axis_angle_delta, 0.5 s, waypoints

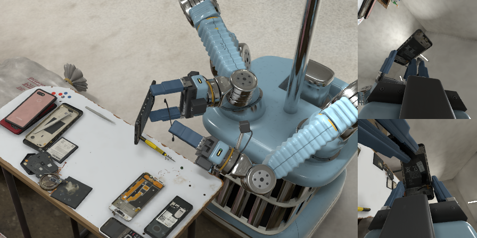R 592 -81 194, 84 -54 7, -7 3 100, 74. L 620 4 188, 25 -88 39, 43 47 77, 9. Camera 1353 566 1192, -55 -42 -73, -62 79 1

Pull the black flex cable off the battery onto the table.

right position: 2.5 -4.3 -3.1; rotation: 0.96 0.23 -0.16 35.6; gripper: 6.5
left position: 0.0 1.5 -3.0; rotation: 0.46 0.87 0.16 32.8; gripper: 0.0
